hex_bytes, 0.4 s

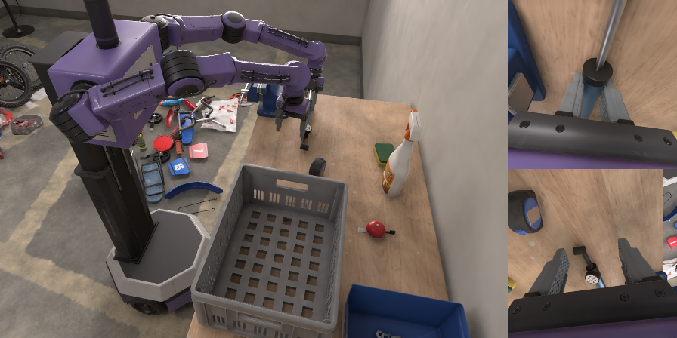R 126 732 917, 3 100 8, -93 0 36, 70. L 228 845 1203, -9 91 -42, 98 0 -20, 27. Camera 1742, 0 71 71, 100 -1 0

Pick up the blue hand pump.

8008008008008008004167207EC755819800832FFF
